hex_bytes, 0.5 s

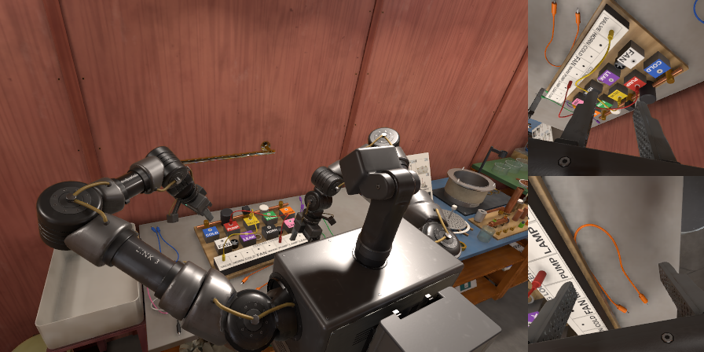R 189 784 815, -20 98 -9, 39 0 -92, 90. L -151 616 765, 29 87 39, -80 0 60, 40. Camera 922, 4 51 86, 100 -7 0

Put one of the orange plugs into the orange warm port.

81180786F8008008002DB9598DE6FD81479581DA2E
